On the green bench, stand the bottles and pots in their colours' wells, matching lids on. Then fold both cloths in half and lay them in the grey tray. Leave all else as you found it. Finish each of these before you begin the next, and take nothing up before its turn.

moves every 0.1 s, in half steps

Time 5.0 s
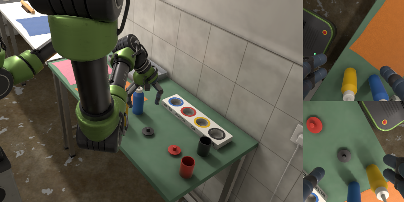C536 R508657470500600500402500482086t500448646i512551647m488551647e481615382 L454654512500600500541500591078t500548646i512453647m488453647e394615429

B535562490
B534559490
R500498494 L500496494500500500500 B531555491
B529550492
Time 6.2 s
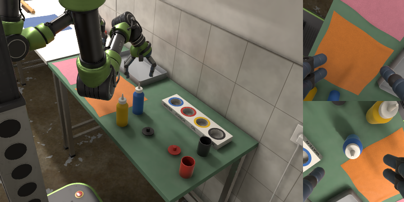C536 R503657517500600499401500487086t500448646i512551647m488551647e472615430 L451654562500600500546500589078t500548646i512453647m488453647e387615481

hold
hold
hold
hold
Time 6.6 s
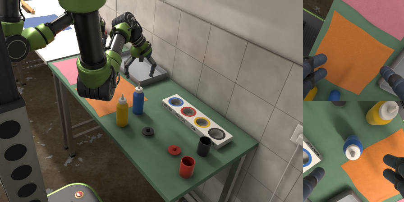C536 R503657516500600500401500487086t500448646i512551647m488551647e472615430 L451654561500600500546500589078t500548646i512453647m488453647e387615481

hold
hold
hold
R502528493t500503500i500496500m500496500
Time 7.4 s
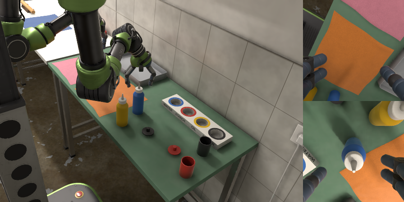C536 R503670516500600499401500487078t500452646i512547647m488547647e472615428 L451654561500600500546500589078t500548646i512453647m488453647e387615482

R500592494i500496500m500496500
R499568496t500504500i500496500m500496500
R500546497t500504500i500496500m500496500
R499524498t500504500i500496500m500496500
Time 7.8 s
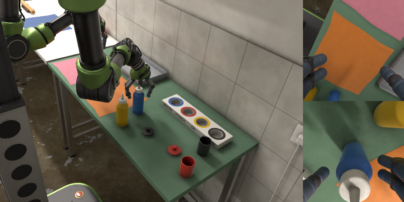C536 R503683515500600499401500487071t500455646i512543647m488543647e472615429 L451654561500600500546500589078t500548646i512453647m488453647e387615481

Rt500504500i500495500m500495500
Rt500504500i500495500m500495500
Rt500505500i500495500m500495500
Rt500505500i500495500m500495500
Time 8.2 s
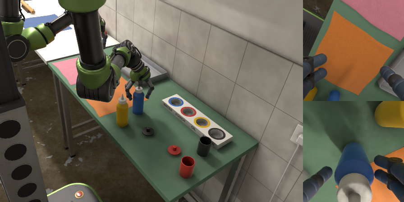C536 R503685515500600500401500487060t500461646i512537647m488537647e472615429 L451654561500600500546500589078t500548646i512453647m488453647e387615481

Rt500505500i500495500m500495500
Rt500505500i500494500m500494500
Rt500506500i500494500m500494500
Rt500506500i500494500m500494500
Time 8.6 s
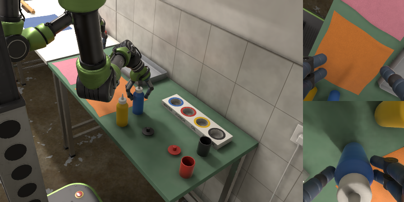C536 R503685515500600500401500487048t500466646i512531647m488532647e472615429 L451654561500600500546500589078t500548646i512453647m488453647e387615481

Rt500501499i500494499m500499499
Rt500503499i500498499m500497499
Rt500509498i500495499m500494499
Rt500515497i500492498m500490498
R500498497t500515496i500490498m500489498
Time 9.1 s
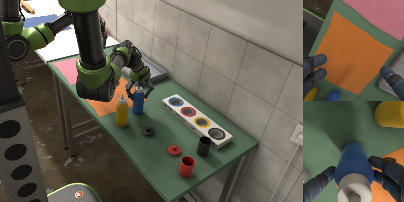C536 R503685515500600500401500487045t500469646i512530647m488531647e472615429 L451654561500600500546500589078t500548646i512453647m488453647e387615481

R499498496i500489497m500488497
hold
hold
R499498498
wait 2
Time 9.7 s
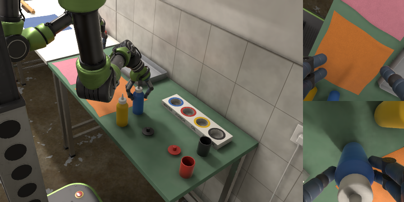C536 R503685515500600500401500487044t500469645i512529646m488530647e472615429 L451654561500600500546500589078t500548646i512453647m488453647e387615481

R511480498
R528462502
R562448513
R592446526
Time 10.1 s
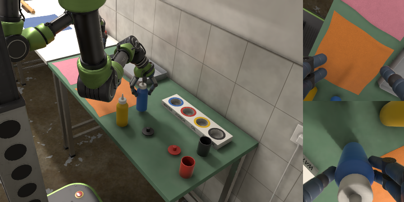C536 R510679516500600500401500487044t500469645i512529646m488530647e473615429 L451654561500600500546500589078t500548646i512453647m488453647e387615481

R613446534
R621450538
R624454538502500499500
R624464538
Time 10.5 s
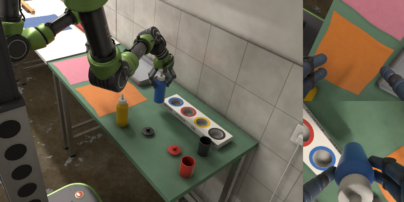C536 R531671523499600500401499487044t500469645i512529646m488530647e480612439 L451654561500600500546500589078t500548646i512453647m488453647e387615482

R622482536
R613500534
R581520522
R545530511
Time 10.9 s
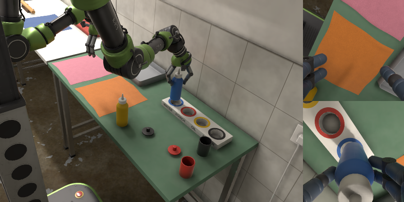C536 R548671528499600500401499487044t500469645i512529646m488530647e490606450 L451654561500600500546500589078t500548646i512453647m488453647e387615481

R514526501
R502514499
hold
hold
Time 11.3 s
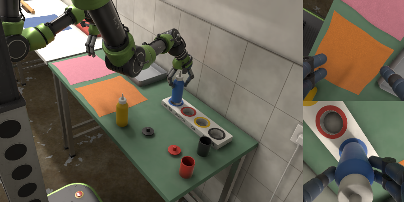C536 R549675529500600500401500487044t500469645i512529646m488530647e491605451 L451654561500600500546500589078t500548646i512453647m488453647e387615481

hold
R501504504
R501510507500500503500
hold
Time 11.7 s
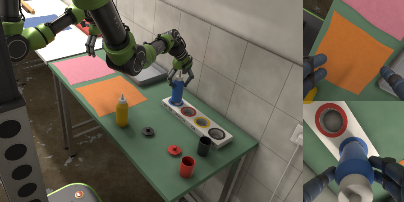C536 R550676530499600500401499487044t500469645i512529646m488530647e492604452 L451654561500600500546500589078t500548646i512453647m488453647e387615481

R501504502
R500506497
R500510497
R499522498
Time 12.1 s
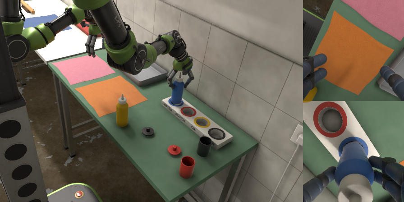C536 R550678530499600500401499487044t500469645i512529646m488530647e492603453 L451654561500600500546500589078t500548646i512453647m488453647e387615481

R499528498
R499532498
R499530498
R499524498
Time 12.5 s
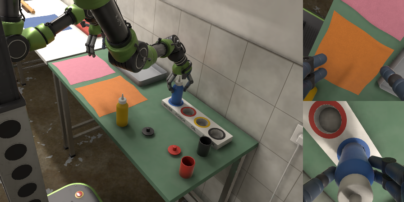C536 R550682530499600500401499487044t500469645i512529646m488530647e493602455 L451654561500600500546500589078t500548646i512453647m488453647e387615481

R499516498
hold
hold
hold
Rt500510498i500492498m500491498
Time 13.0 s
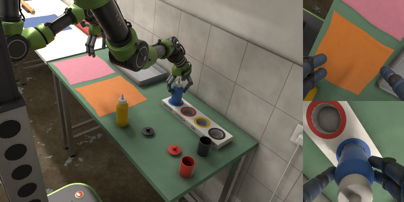C536 R550685530499600500401499487044t500469645i512530646m488531647e493602456 L451654561500600500546500589078t500548646i512453647m488453647e387615481

Rt500503500i500497500m500497500
Rt500499500i500501500m500501500
Rt500498500i500502500m500502500
Rt500497500i500503500m500503500
Rt500496500i500504500m500504500
Rt500488500i500512500m500511500
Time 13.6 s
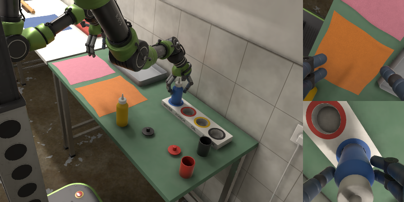C536 R550685530499600500401499487051t500465645i512532647m488534647e493602456 L451654561500600500546500589078t500548646i512453647m488453647e387615481

Rt500485500i500516500m500514500
Rt500488500i500513500m500512500
hold
hold
hold
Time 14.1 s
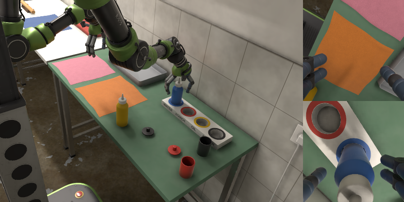C536 R550685530499600500401499487079t500451645i512547647m488547647e493602456 L451654561500600500546500589078t500548646i512453647m488453647e387615481

R499494496
R501470492
R501440480
R491414457
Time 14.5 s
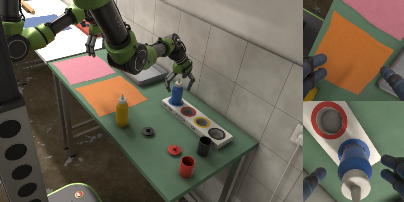C536 R550679529499600500401499487080t500451645i512548647m488548647e492603453 L451654561500600500546500589078t500548646i512453647m488453647e387615481

R473402430
R444408408
R417418400
R393436400
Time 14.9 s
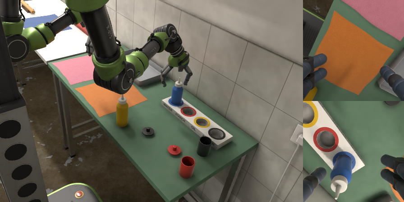C536 R540663514499600501401499487080t500451645i512548647m488548647e484612438 L451654561500600500546500589078t500548646i512453647m488453647e387615481

R379450404
R371466411
R364474417
R359484424499500498500
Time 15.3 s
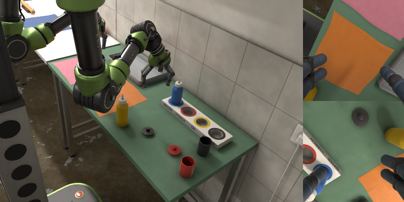C536 R521657501499600501401499487080t500451645i512548647m488548647e472617419 L451654561500600500546500589078t500548646i512453647m488453647e387615481

R353492432
R352504449
R358514468
R387520490
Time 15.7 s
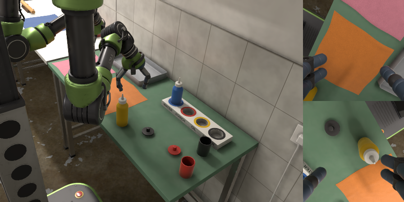C536 R497657492501600501401501487080t500451645i512548647m488548647e468617405 L451654561500600500546500589078t500548646i512453647m488453647e387615482

R423522509
R459516514
R482508510
hold
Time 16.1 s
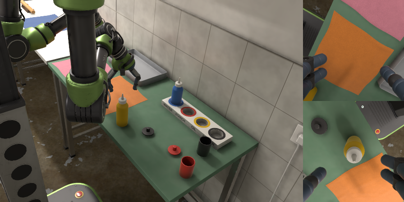C536 R487660493500600500401500487080t500451645i512548647m488548647e469617405 L451654561500600500546500589078t500548646i512453647m488453647e387615482

hold
hold
R499526496t500505500i500495500m500495500
R500556497
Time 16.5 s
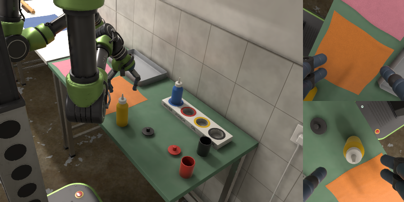C536 R487662493500600500401500487076t500453645i512546647m488546647e469617405 L451654561500600500546500589078t500548646i512453647m488453647e387615482

R500586497t500505500i500495500
R500598497t500505500i500495500m500495500
R499596496t500505500i500495500m500495500
R497584497t500505500i500495500m500495500
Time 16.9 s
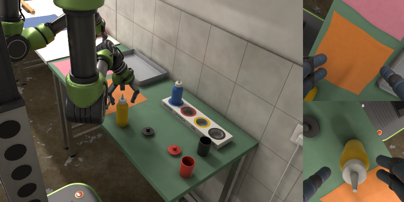C536 R487678493500600500401500487064t500459645i512540647m488540647e469617405 L451654561500600500546500589078t500548646i512453647m488453647e387615482

R499562498t500505500i500495500m500495500
R499542498t500505500i500495500m500495500
R499522498t500505500i500495500m500495500
Rt500505500i500495500m500495500
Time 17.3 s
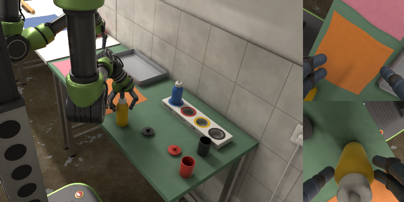C536 R487686493500600500401500487055t500464645i512535647m488536647e469617405 L451654561500600500546500589078t500548646i512453647m488453647e387615482

Rt500505500i500495500m500495500
Rt500505500i500495500m500495500
Rt500505500i500495500m500495500
Rt500501500i500499500m500499500
Rt500505499i500496499m500496499
R502496499t500510497i500493498m500492498
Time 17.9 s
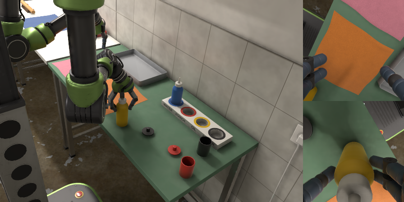C536 R487686493500600500401500487046t500468646i512531647m488531647e469617405 L451654561500600500546500589078t500548646i512453647m488453647e387615482

R514476498t500514496i500490497m500489497
R536456495500502500500i500490498
R578448498500504500500t500513497i500489498m500489498
R618452498500508500500
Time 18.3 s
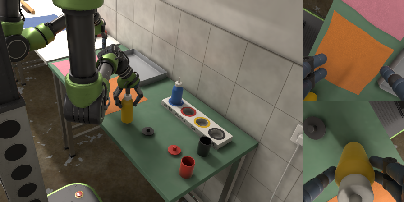C536 R495679493500600500401500488044t500470645i512530646m488531647e468617405 L451654561500600500546500589078t500548646i512453647m488453647e387615482

R647462501500508500500
R659468502500510500500
R661476502500508500500
R663478501500510497500
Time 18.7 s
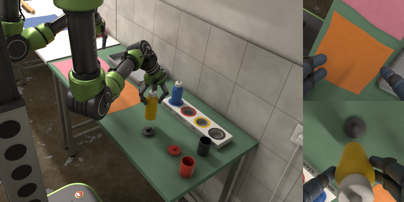C536 R522674493498600500400498493044t500470645i512530646m488531647e469617412 L451654561500600500546500589078t500548646i512453647m488453647e387615482

R663482501500508497500
R663484501500510497500
R664488502500508497500
R664492502500510497500
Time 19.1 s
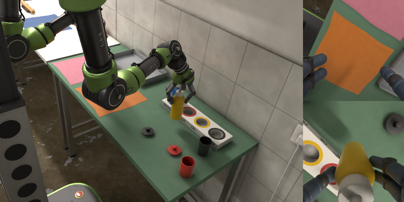C536 R546672494499600500400499498044t500470645i512530646m488531647e478616423 L451654561500600500546500589078t500548646i512453647m488453647e387615481

R661498502500508497500
R650504501499508498500
R615514500499506498500
R572520500
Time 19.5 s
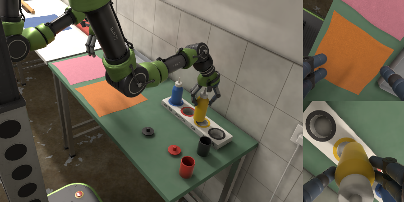C536 R574674494499600499400499503044t500470645i512530646m488531647e493611434 L451654561500600500546500589078t500548646i512453647m488453647e387615481

R533518501502502499500
hold
hold
hold
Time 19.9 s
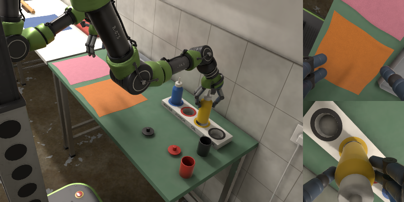C536 R577675494499600500400499504044t500470645i512530646m488531647e497609436 L451654561500600500546500589078t500548646i512453647m488453647e387615481

R499500498
hold
R503504500
R501510502
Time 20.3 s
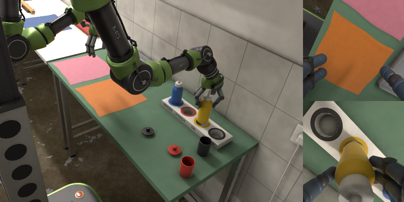C536 R577676494499600500400499504044t500470645i512530646m488531647e497609436 L451654561500600500546500589078t500548646i512453647m488453647e387615481

R501514502
R500516500
R500520500
R499528498
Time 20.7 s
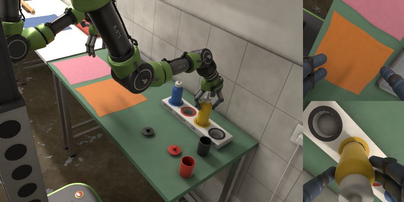C536 R577679494499600500400499504044t500470645i512530646m488531647e497609437 L451654561500600500546500589078t500548646i512453647m488453647e387615481

R499532498
R499530498
R499524498
R499516498
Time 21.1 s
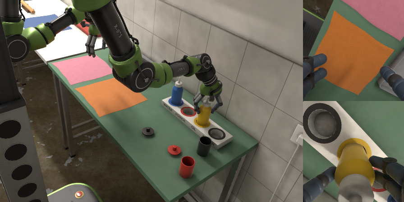C536 R577685494499600500400499504044t500470645i512530646m488531647e498608438 L451654561500600500546500589078t500548646i512453647m488453647e387615481

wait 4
Rt500509498i500492498m500491498
Rt500503500i500497500m500497500
Rt500499500i500501500m500501500
Rt500498500i500502500m500502500
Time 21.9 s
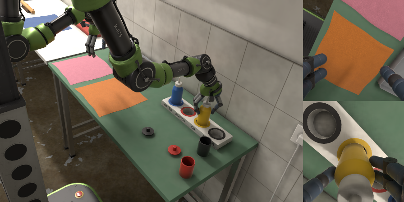C536 R578685494499600500400499504046t500469645i512531647m488532647e499608438 L451654561500600500546500589078t500548646i512453647m488453647e387615481

Rt500497500i500503500m500503500
Rt500496500i500504500m500504500
Rt500488500i500512500m500511500
Rt500488500i500512500m500512500
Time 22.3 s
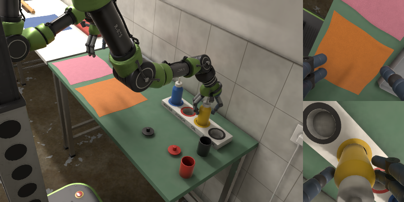C536 R577685494499600500400499504056t500463645i512536647m488536647e499608438 L451654561500600500546500589078t500548646i512453647m488453647e387615481

Rm500509500
Rt500495500
hold
hold
R499494498
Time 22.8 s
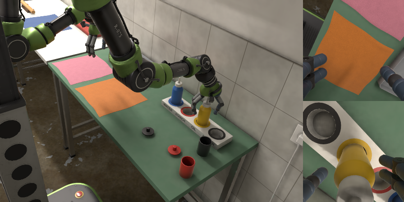C536 R577685494499600500400499504074t500454645i512545647m488545647e499608438 L451654561500600500546500589078t500548646i512453647m488453647e387615481

R499470496
R498444486
R495436449
R489450409
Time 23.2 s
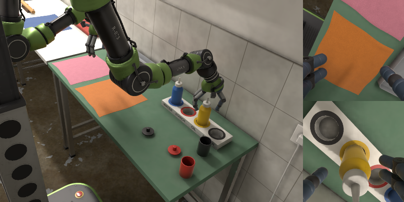C536 R577677490500600500400500504075t500453645i512545646m488545647e496610435 L451654561500600500546500589078t500548646i512453647m488453647e387615481

R484484373
R484512360
R484534360500502500500
R484544370
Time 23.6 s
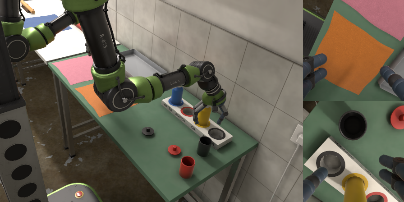C536 R574679467499600501400499504075t500453645i512545646m488545647e486615422 L451654561500600500546500589078t500548646i512453647m488453647e387615481

R487540397
R490530429
R495516461
hold
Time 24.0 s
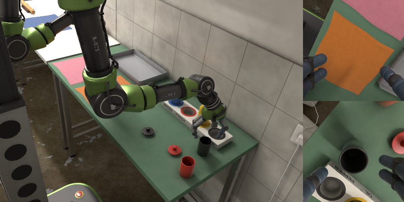C536 R573684455499600501400499504075t500453645i512545646m488545647e480616416 L451654561500600500546500589078t500548646i512453647m488453647e387615481

R498500494
hold
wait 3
R499518498499500498500t500506500i500495500m500495500
R499538498
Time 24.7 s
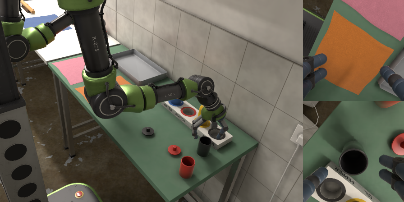C536 R573685455500600500400500505073t500454645i512545647m488544647e480616416 L451654561500600500546500589078t500548646i512453647m488453647e387615481

R499552498i500495500
R499552498t500505500i500495500m500495500
R500540500t500505500i500495500m500495500
R500528500t500505500i500495500m500495500
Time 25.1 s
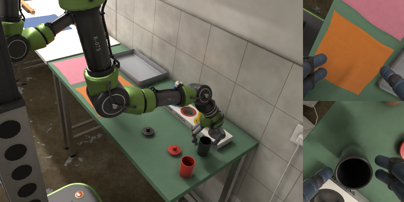C536 R573694454500600500400500504060t500461645i512538647m488538647e481616417 L451654561500600500546500589078t500548646i512453647m488453647e387615481

R500514500t500505500i500495500m500495500
Rt500505500i500495500m500495500
Rt500505500i500495500m500495500
Rt500505500i500495500m500495500
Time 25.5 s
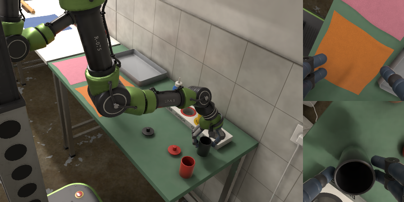C536 R573696455500600500400500504050t500466645i512534647m488534647e482616417 L451654561500600500546500589078t500548646i512453647m488453647e387615481

Rt500505500i500495500m500495500
Rt500501500i500499500m500499500
Rt500506499i500496499m500495499
R497494500t500512497i500491498m500491498
R499472498t500516496i500488497m500488497
R501444502m500488497
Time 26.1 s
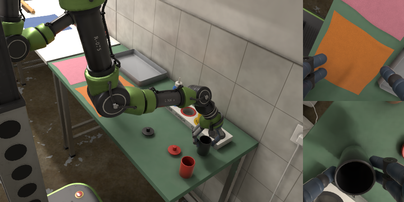C536 R573693455500600500400500504044t500470645i512531646m488531647e482616417 L451654561500600500546500589078t500548646i512453647m488453647e387615481

R513412515t500515496i500487497m500487497
R528398534
R550414563
R567448585m500487497
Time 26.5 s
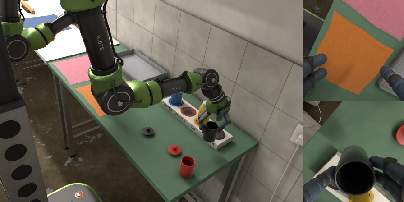C536 R579678461500600500400500504044t500470645i512531646m488531647e484616419 L451654561500600500546500589078t500548646i512453647m488453647e387615481

R573494595
R569526588
R547542563
R525540534
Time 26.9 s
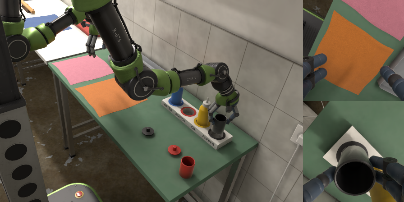C536 R590683476500600499400500505044t500470645i512531646m488531647e500610430 L451654561500600500546500589078t500548646i512453647m488453647e387615481

R506526513502498499500
hold
hold
hold
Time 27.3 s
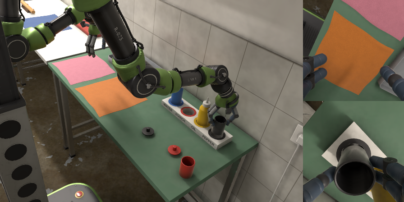C536 R591685476500600500400500504044t500470645i512531646m488531647e502608432 L451654561500600500546500589078t500548646i512453647m488453647e387615481

hold
R503504500
R503510500498500501500
R501514502
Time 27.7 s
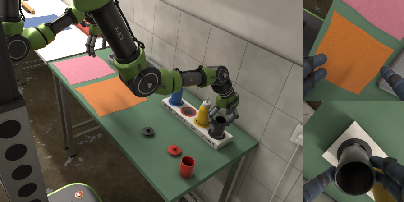C536 R591686477500600499400500504044t500470645i512531646m488531647e503608432 L451654561500600500546500589078t500548646i512453647m488453647e387615481

R500516500
R497520500
R499528498
R499532498
